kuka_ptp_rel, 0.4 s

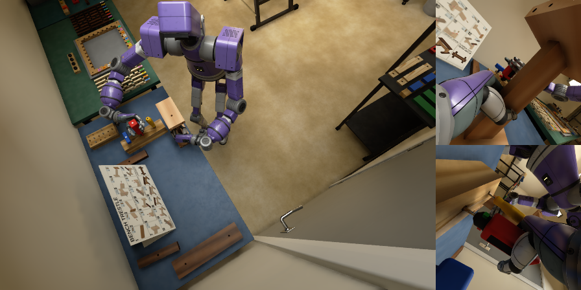R joints 42 58 -28 80 -27 77 -10, 480 -229 987, 69 72 0, -72 69 0, 35, tips 15 13 124, 21 63 125, 4 63 125, -13 63 121. L joints 40 13 -28 81 106 -74 -10, 376 -69 915, -69 -70 -16, -69 71 -12, 13, tips 15 -24 124, 21 -52 126, 4 -51 125, -11 -50 119. Torso joints 460. Base. Camera 864 396 2111, -34 -15 -93, -25 97 -6

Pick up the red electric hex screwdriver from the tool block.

R: GRIP(27.4)
R: SET_index({index_x 0.0, index_y -6.1, index_z 0.1})
R: SET_middle({middle_x 0.0, middle_y -6.2, middle_z 0.1})
R: SET_ring({ring_x 0.0, ring_y -6.2, ring_z 0.1})
L: GRIP(0.2)
